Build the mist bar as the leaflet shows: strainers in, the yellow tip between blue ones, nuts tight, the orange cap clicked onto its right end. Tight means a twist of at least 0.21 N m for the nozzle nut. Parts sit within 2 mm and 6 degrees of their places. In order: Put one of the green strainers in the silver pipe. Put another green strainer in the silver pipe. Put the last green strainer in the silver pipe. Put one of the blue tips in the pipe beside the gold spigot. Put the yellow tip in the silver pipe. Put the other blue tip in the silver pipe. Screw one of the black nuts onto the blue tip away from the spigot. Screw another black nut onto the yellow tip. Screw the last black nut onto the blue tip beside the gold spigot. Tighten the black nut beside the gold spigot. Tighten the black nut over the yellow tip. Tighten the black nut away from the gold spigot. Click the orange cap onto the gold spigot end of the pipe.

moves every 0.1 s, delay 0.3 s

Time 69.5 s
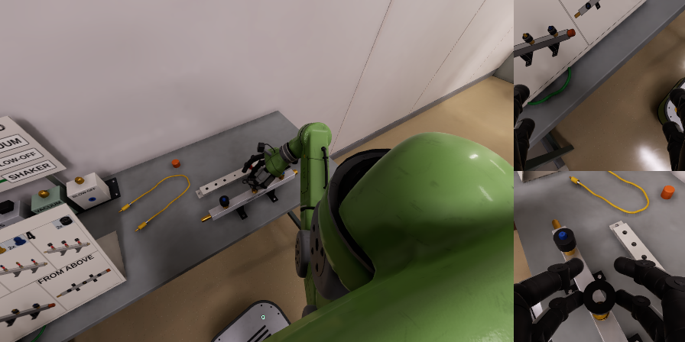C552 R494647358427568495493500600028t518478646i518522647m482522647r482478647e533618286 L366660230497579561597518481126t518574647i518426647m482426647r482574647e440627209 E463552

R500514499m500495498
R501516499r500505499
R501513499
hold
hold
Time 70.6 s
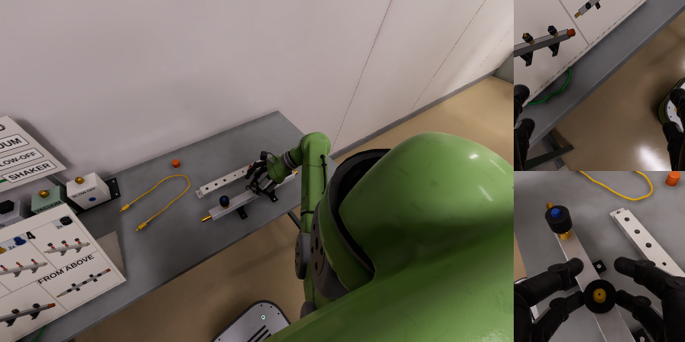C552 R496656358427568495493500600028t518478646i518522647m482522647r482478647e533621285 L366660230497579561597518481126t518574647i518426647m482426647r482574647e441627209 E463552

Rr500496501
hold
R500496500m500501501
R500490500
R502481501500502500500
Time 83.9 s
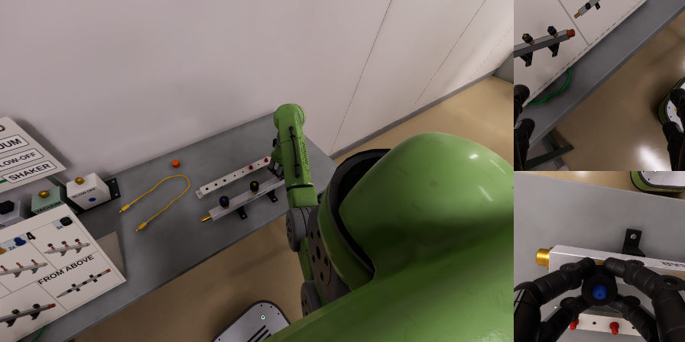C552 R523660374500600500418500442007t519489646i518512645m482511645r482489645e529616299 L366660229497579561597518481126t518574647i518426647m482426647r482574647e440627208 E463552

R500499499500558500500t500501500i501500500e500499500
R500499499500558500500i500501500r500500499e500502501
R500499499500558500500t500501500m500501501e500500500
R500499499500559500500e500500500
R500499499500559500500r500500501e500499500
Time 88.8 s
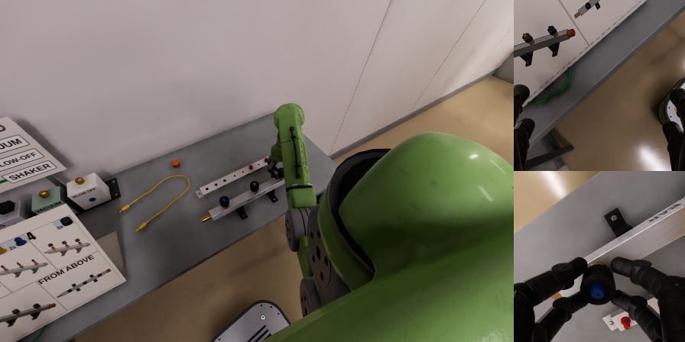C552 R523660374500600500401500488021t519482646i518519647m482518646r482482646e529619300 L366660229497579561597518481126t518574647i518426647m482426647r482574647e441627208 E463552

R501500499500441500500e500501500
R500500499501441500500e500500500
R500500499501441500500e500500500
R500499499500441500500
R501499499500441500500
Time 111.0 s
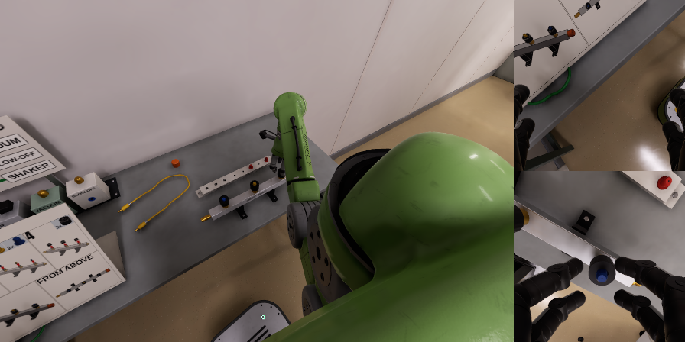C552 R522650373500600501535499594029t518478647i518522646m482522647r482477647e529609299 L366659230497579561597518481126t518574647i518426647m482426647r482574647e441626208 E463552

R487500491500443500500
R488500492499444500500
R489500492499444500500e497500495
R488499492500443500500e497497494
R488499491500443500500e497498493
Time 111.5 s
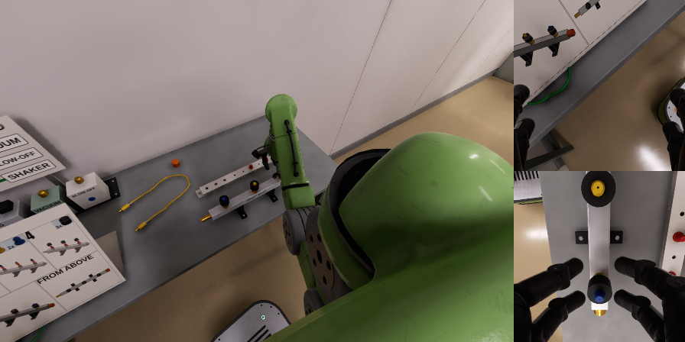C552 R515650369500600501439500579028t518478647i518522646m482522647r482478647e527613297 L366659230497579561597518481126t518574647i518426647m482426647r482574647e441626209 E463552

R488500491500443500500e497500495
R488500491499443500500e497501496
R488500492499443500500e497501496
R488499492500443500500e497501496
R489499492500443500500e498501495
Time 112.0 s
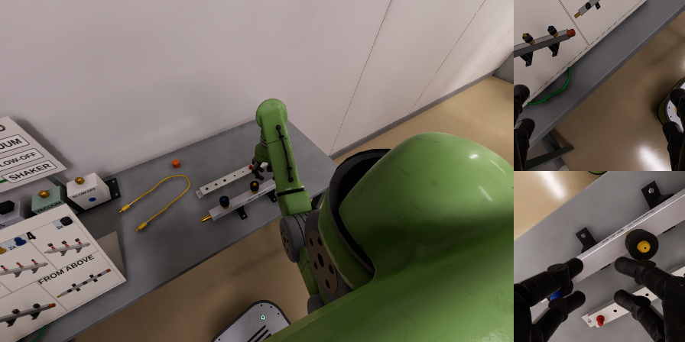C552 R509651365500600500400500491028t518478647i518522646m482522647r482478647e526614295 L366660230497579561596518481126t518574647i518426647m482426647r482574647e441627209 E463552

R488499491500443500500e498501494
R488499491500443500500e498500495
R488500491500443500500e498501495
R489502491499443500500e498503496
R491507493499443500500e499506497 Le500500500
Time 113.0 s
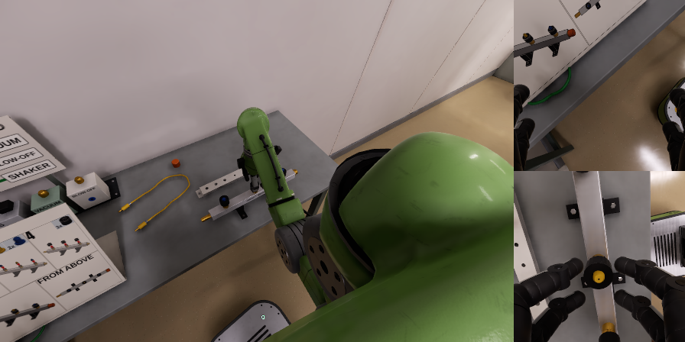C552 R498653358501600500550500414028t518478647i518522646m482522647r482478647e524616290 L366659230497579561597518481126t518574647i518426647m482426647r482574647e441626209 E463552

R500509499500479500500
hold
hold
hold
R502499500t500503500i500498500m500496500r500503500
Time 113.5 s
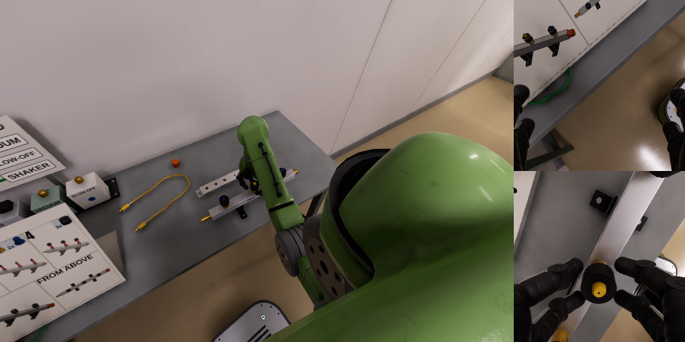C552 R498659358500600500587500450028t518478647i518522646m482522647r482478647e524620290 L366659230497579561597518481126t518574647i518426647m482426647r482574647e441626209 E463552

R502499501t500505500i500495500m500494500r500505500
Rt500505500
R501500500500503500500t500505500i500495500m500494500r500505500
R501500499500523500500t500505500i500495500r500505500
R501500499500544500500t500501500i500499500m500498499r500501500
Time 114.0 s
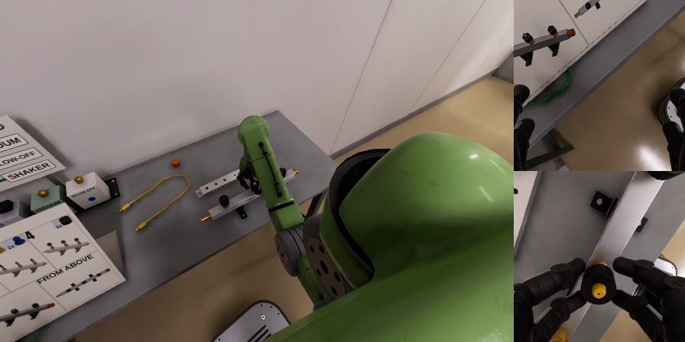C552 R498659358500600500586500450022t518481647i518520646m482519647r482481647e524620290 L366659230497579561597518481126t518574647i518426647m482426647r482574647e441626209 E463552

R501499499501556500500t500506498i500491497m500490496r500509497
R501499499501559500500t500510496i500486495m500484494r500514495
R501499499500559500500t500511496i500484494m500484494r500516494e501491498
R501499500500559501500t500510496i500488495r500514494e500495500
R501499500500559500500t500508497i500491496m500488495r500511495e500498500
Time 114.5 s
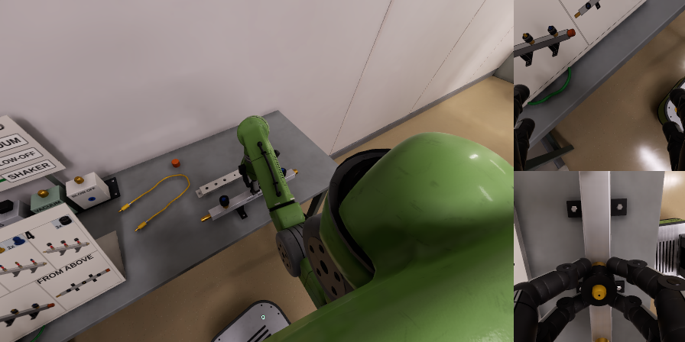C552 R498659358501600500542500409010t518487646i518513645m482512646r482487646e525617289 L366659230497579561597518481126t518574647i518426647m482426647r482574647e441626209 E463552

R501499500500559500500t500504498i500495498m500492497r500507497e500500500
R502499500500558500500t500502499i500497499m500495498r500504498e500500500
R502499499500558500500t499501500i500499500m500497499r500502499e500500500
R502499499500559500500t499500500i500500499m500498499r500501499e500499500
R502499499500559500500i500501500m500498499r500501500e500500500
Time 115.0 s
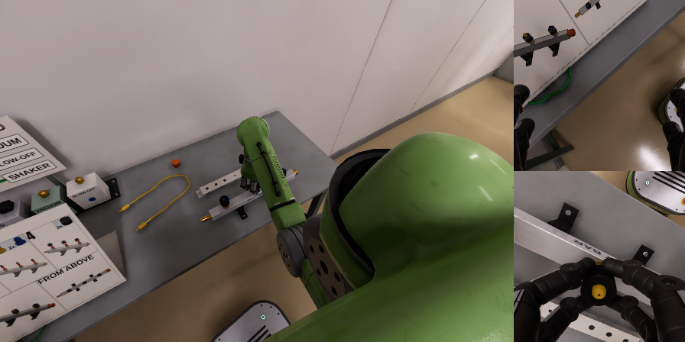C552 R498659358500600500443500418005t519489645i518510645m482510645r482489645e525615289 L366660230497579561597518481126t518574647i518426647m482426647r482574647e441626209 E463552

R502499499500560500500t499500500m500499500r500500499e500500500
R502499499500559500500m500498499e500500501
R501499499500559500500t500501500i500499500m500496499r500501500e500499501
R501499499500559500500i500498499m500495498r500502499e500500501
R501499500500559500500t500502499i500497499m500494498r500503499e500501501
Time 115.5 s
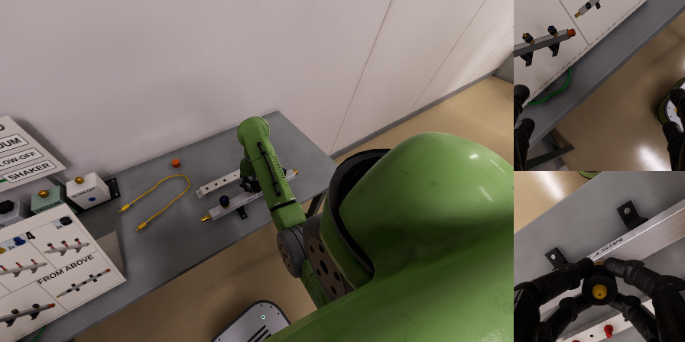C552 R498659358500600500400500509008t518488646i518512645m482513646r482488645e525615288 L366660229497579561597518481126t518574647i518426647m482426647r482574647e441626208 E463552

R501499500500559500500i500498499e500500500
R501499499500559500500t500501499i500499500m500495499r500501500e500499500
R502499499500559500500m500496499e500500500
R502499499501559500500e500501500
R501499499501559500500i500498499m500495498r500502499e500500500
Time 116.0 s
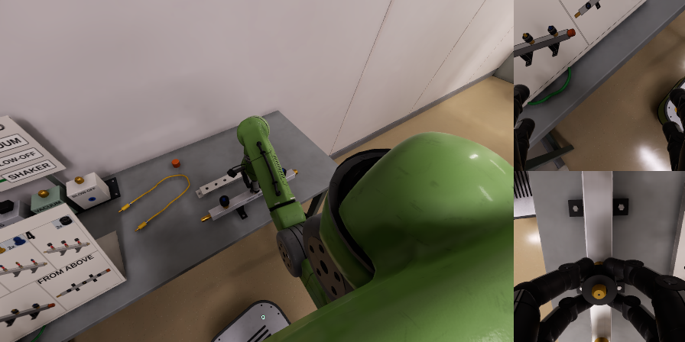C552 R498659358500600500457500590007t519488646i518511645m482512646r482488645e525615289 L366660230497579561597518481126t518574647i518426647m482426647r482574647e441626209 E463552

R501499499500559500500r500503499e500499500
R502499499500559501500e500500501
R502499499500559500500t500502499m500495498e500499500
R501499499500555500500i500498499m500495498e500499499
R501499499501536500500t500503499i500497499m500494498r500504499
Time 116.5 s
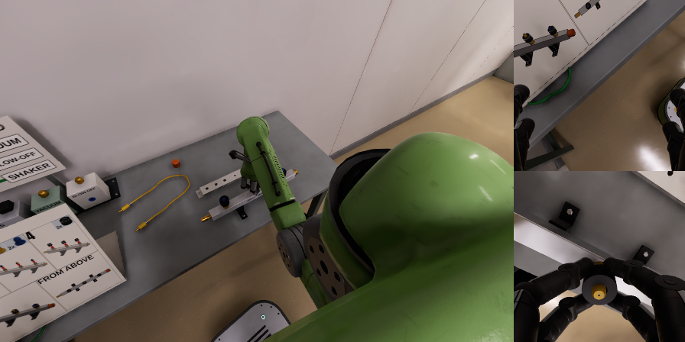C552 R498659358500600500557500582007t519488646i518511645m482512646r482488645e525615288 L366660229497579561597518481126t518574647i518426647m482426647r482574647e441626208 E463552

hold
R501499499500502500500
Rt499502499i500499499m500496498r500503499
hold
Rt500501500i500499500m500497499r500502500
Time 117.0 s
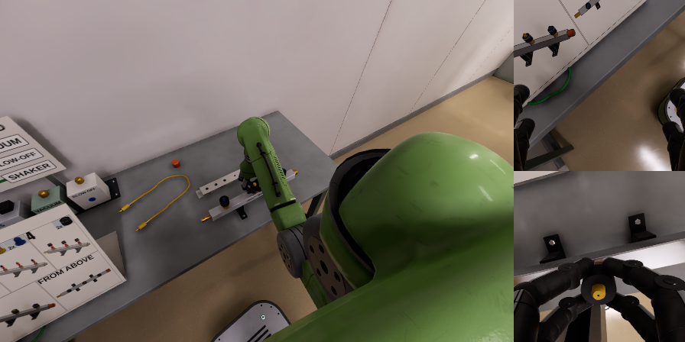C552 R498660358500600500594500533007t519488646i518511645m482511646r482488646e525615288 L366660229497579561597518481126t518574647i518426647m482426647r482574647e441626209 E463552

Rt500499500i500501500m500499499r500500499
Rt500496500i500505501m500504500r500496500
Rt500494501i500507502m500507501r500494501
Rt500494501i500507501m500507501r500494501
R501499499
R501499499500496500500i500502500m500502500
R501499499500477500500
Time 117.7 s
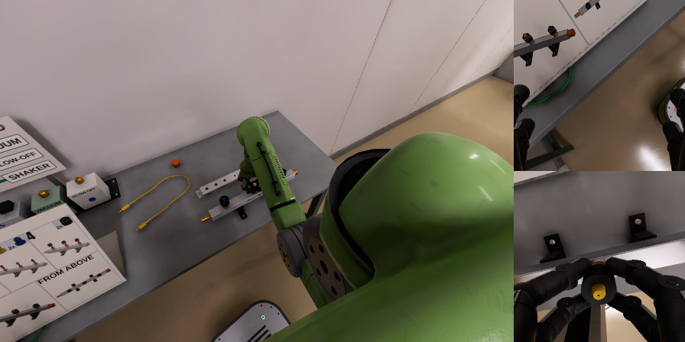C552 R498660358500600500594500533014t519485646i518515646m482514646r482485646e525615288 L366660230497579561597518481126t518574647i518426647m482426647r482574647e441626209 E463552

R501500500500456500500
R501500500500444500500t500501500
R501499500500442500500
R501499499500441500500
R501500499500441500500e500502500
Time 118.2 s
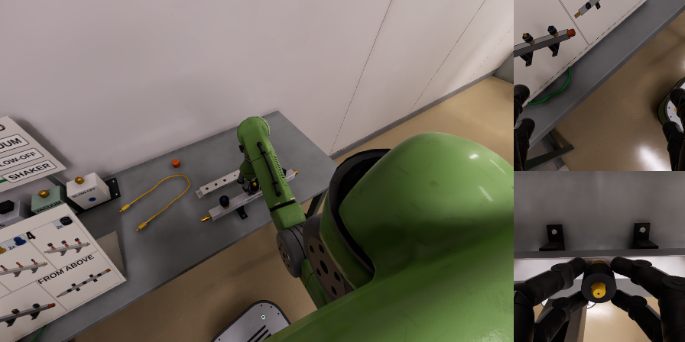C552 R498660358500600500580500561022t519481647i518519647m482519647r482481646e525616289 L366660230497579561597518481126t518574647i518426647m482426647r482574647e441626209 E463552

R500500499500441500500e500496499 Le499504500
R501500499499442500500
R501499499500441500500e500500501
R501499500500441500500
R501500500500441500500e500500500
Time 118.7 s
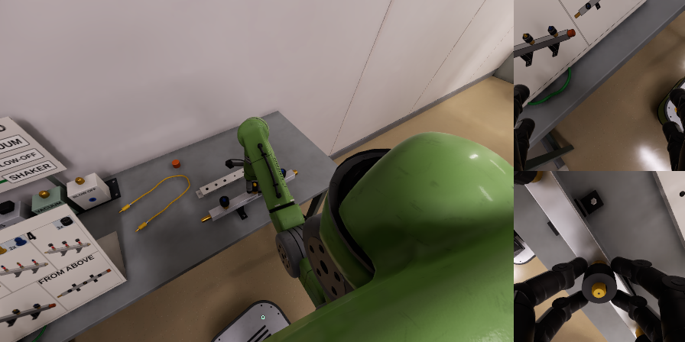C552 R498660358500600500488500599021t519482647i518519647m482519647r482481646e525619289 L366660230497579561596518481126t518574647i518426647m482426647r482574647e441627209 E463552

R501500500500441500500e500499500
R501500499500441500500
R501500498500441500500
R501499499500441500500
R501499500500442500500
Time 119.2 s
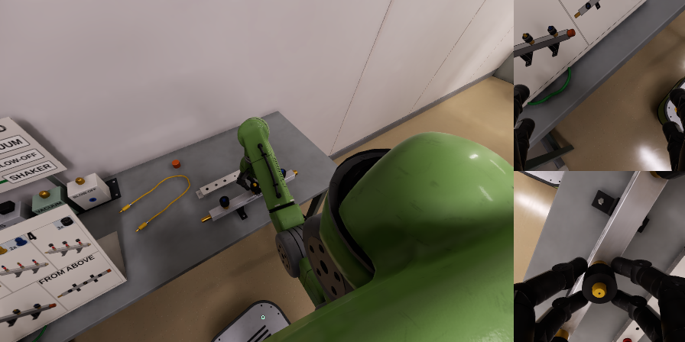C552 R498660358500600500408500540021t519482647i518519647m482519647r482481646e525619289 L366661230497579561596518481126t518574647i518426647m482426647r482574647e441627209 E463552

R501499500500441500500
R501500499500441500500
R501500499500441500500
R501499499500442499500
R501499499500442499500
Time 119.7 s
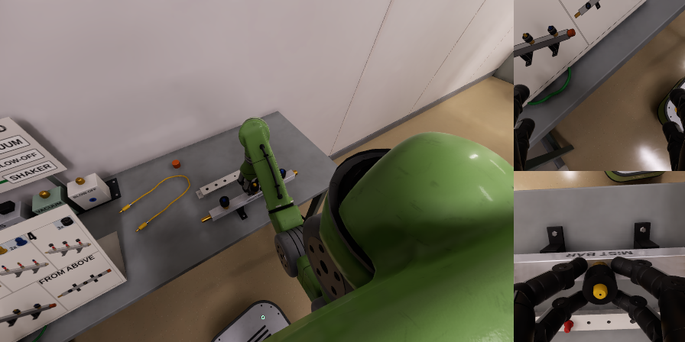C552 R498660358500600500414500450021t519482647i518519647m482519647r482481646e524623290 L366661230497579561597518481126t518574647i518426647m482426647r482574647e441628209 E463552

R500500499500441500500
R500500500500441500500
R501499500500442500500
R501499499500441500500
R501499499500445500500
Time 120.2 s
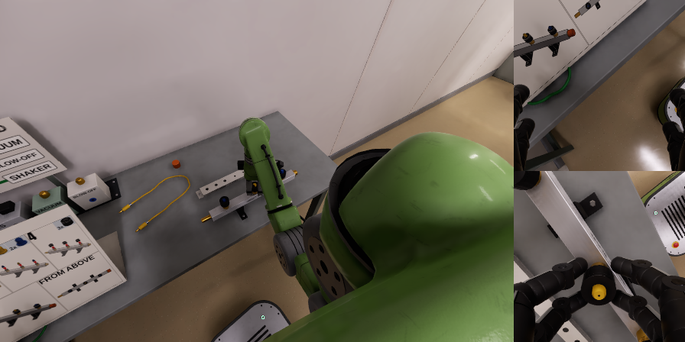C552 R498660358500600500511500401021t519482647i518519647m482519647r482481646e524626291 L366661230497579561597518481126t518574647i518426647m482426647r482574647e441627209 E463552

R501500499500464500500
hold
hold
hold
Rt500505500i500495500m500495500r500505500
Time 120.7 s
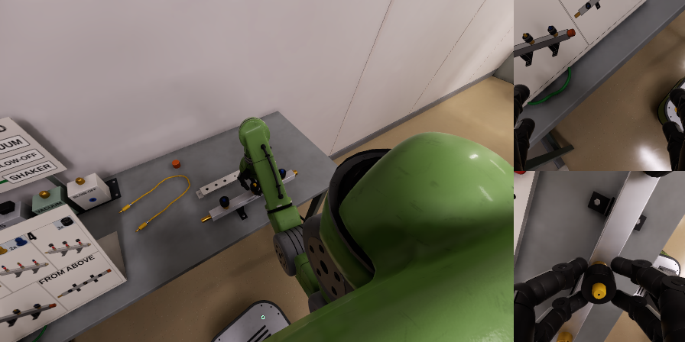C552 R498660358500600500586500448021t519482647i518519647m482519647r482481646e524626291 L366661230497579561597518481126t518574647i518426647m482426647r482574647e441627209 E463552

hold
Ri500495500
Rt500503499i500496499m500496499r500503499
R501499499500512500500t500501500i500499500m500499500r500502500e501494498 Le500501500
R501499499500534500500
R501499499500552500500
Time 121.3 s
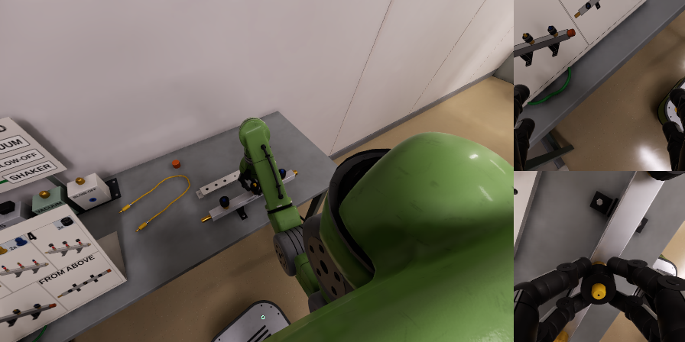C552 R498660358500600500586500450013t519486647i518515647m482514647r482485647e524626291 L366661230497579561597518481126t518574647i518426647m482426647r482574647e441627209 E463552

R501500499500558500500t499501499
R501500500501559500500
R501500500501558500500t499502499
R502499500500558500500i500499500
R502499499500559500500
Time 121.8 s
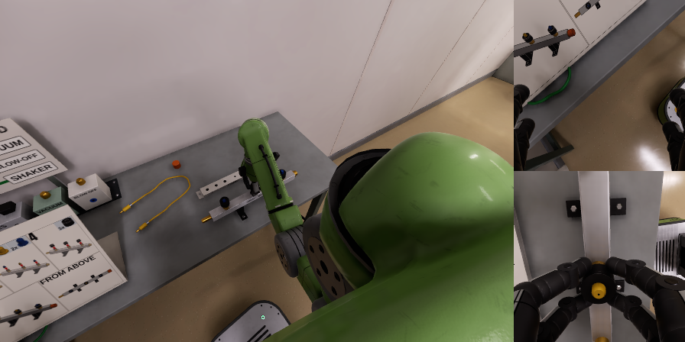C552 R498661358500600500541499409012t519486647i518514647m482514647r482487646e524622290 L366662230497579561597518481126t518574647i518426647m482426647r482574647e441629209 E463552

R501499499500559500500e501495498
R501500499500559500500
R501500499500559500500e500500500
R501499499501558500500t501501500r500499500e500502500
R501500499501558500500e500503500
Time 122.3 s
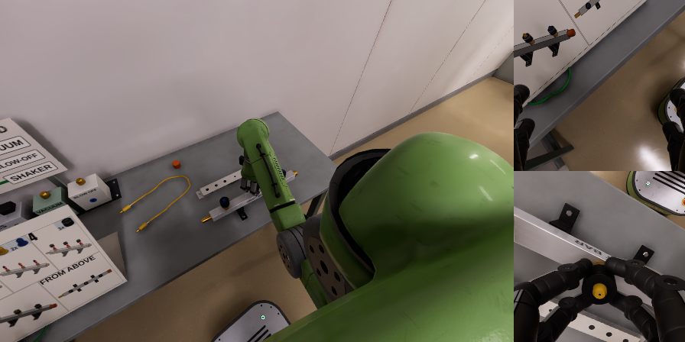C552 R498661358500600500443500418010t518487646i518513647m482514647r482487647e525616288 L366661230497579561597518481126t518574647i518426647m482426647r482574647e441628208 E463552

R501500499500559501500m500498500e500499500
R501500499500559501500e500499501
R501499500500559500500t500499500i500501500m500498499e500501501
R501499500500559500500e500501501
R501500500500559500500r500501500e500500500
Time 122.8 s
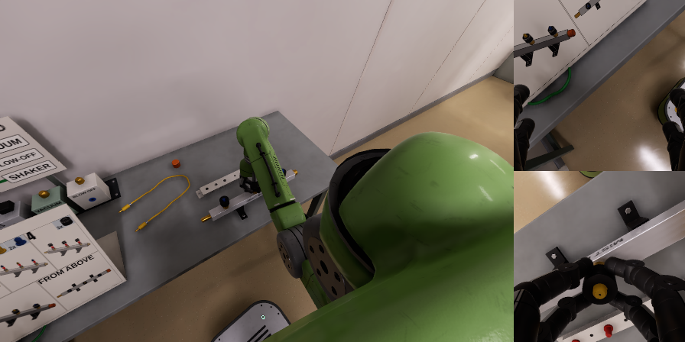C552 R498660358500600500400500508009t519487647i518513647m482514647r482486647e525615288 L366660230497579561597518481126t518574647i518426647m482426647r482574647e441628208 E463552

R502500499500559500500m500498499e500500500
R502500499500558500500e500501500
R501499499501558500500e500501500
R501499499501559500500e500500500 Le501496500
R501499499500559501500e500500500
